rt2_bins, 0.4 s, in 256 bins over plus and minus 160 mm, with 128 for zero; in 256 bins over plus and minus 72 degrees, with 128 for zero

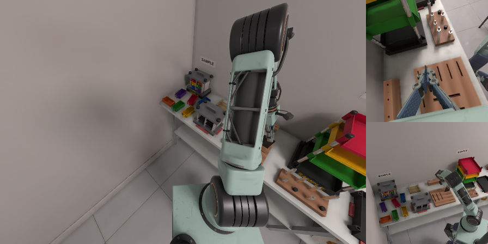R 314 -357 83, -36 -35 -86, -68 73 -2, 2. Base. Camera -4 131 647, 63 -3 -78, -6 -100 0

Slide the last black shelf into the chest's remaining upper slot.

0 128 128 132 128 128 128 255 128 128 128
